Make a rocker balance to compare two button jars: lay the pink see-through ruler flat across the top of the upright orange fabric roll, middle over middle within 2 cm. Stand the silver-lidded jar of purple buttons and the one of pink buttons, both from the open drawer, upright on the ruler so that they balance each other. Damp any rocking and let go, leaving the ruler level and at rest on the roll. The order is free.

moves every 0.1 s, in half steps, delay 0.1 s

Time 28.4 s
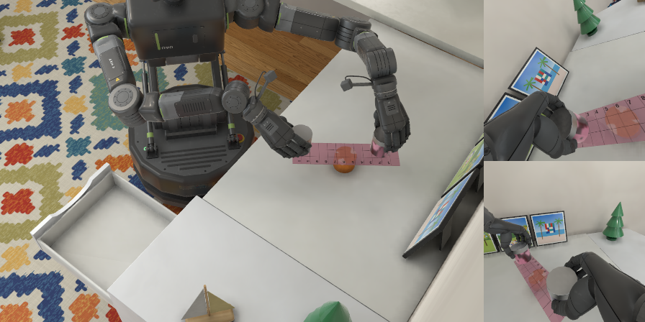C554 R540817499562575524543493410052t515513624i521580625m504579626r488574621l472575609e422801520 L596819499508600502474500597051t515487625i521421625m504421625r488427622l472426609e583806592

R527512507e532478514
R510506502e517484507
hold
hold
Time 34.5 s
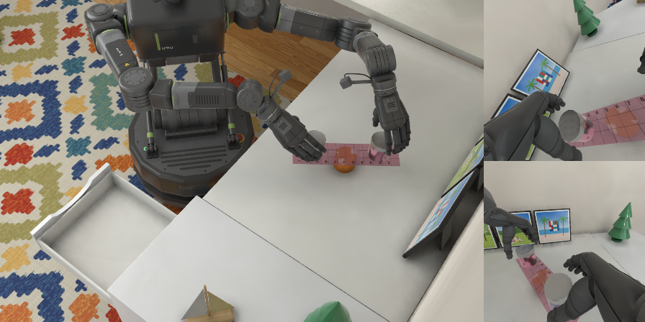C554 R544816500558578523544494410088t515495625i521599626m504598626r487599622l473596607e426789522 L595815500509600502474500597088t515505625i521402626m504402626r487401622l472401605e583805590

R407454488 L500414559
R401468487 L500430559
R402474489 L499448551
R417482489 L499472530
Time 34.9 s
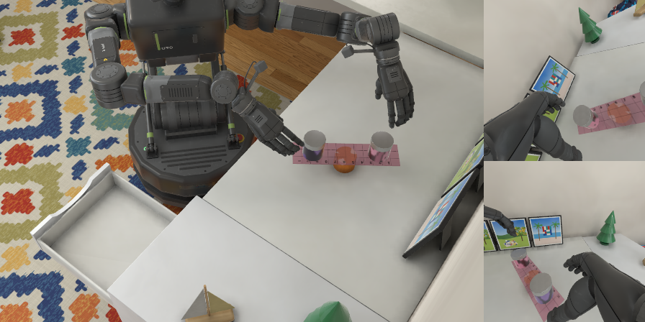C554 R524805496558578523544493410088t515495625i521599626m504598626r487599622l473596607e404780517 L595796511509600502474500597088t515505625i521402626m504401626r487401622l472401605e584799592

R438486493
R464492498
R482496499
hold
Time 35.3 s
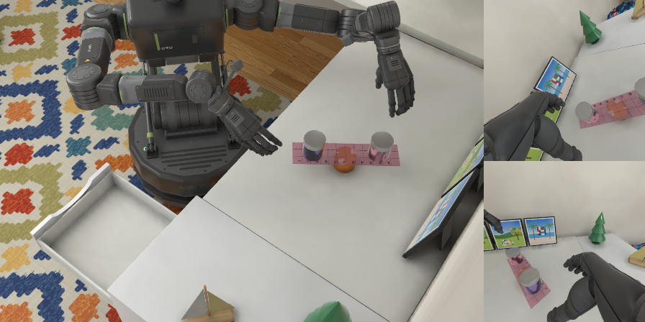C554 R514803495558578523544494410088t515495625i521599626m504598626r487599622l473596607e396780516 L595794513509600502474500597088t515505625i521402626m504401626r487401622l472401605e584799593

R496500501
hold
hold
hold
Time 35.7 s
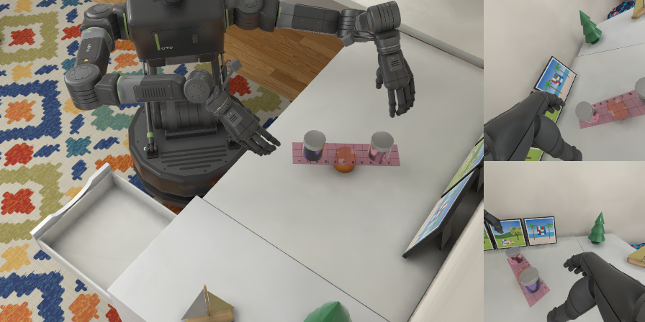C554 R513803494558578523544494410088t515495625i521599626m504598626r487599622l473596607e396780516 L595794513509600502474500597088t515505625i521402626m504401626r487401622l472401605e584799593

hold
hold
hold
hold
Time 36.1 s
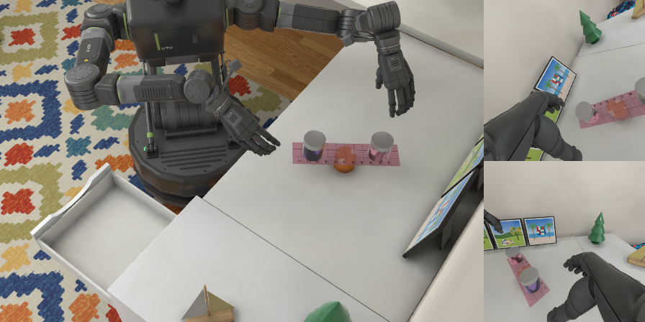C554 R513803494558578523544494410088t515495625i521599626m504598626r487599622l473596607e396780516 L595794513509600502474500597088t515505625i521402626m504401626r487401622l472401605e584799593

hold
hold
hold
hold
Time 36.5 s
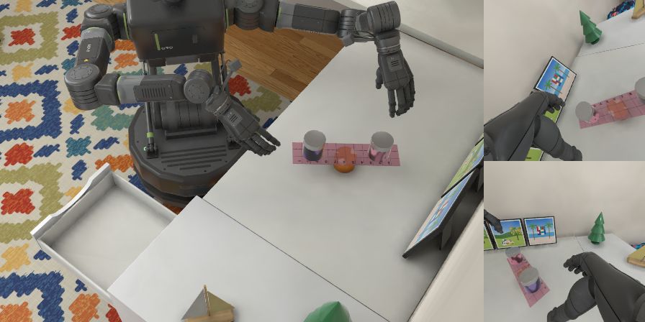C554 R513803494558578523544494410088t515495625i521599626m504598626r487599622l473596607e396780516 L595794513509600502474500597088t515505625i521402626m504401626r487401622l472401605e584799593

done
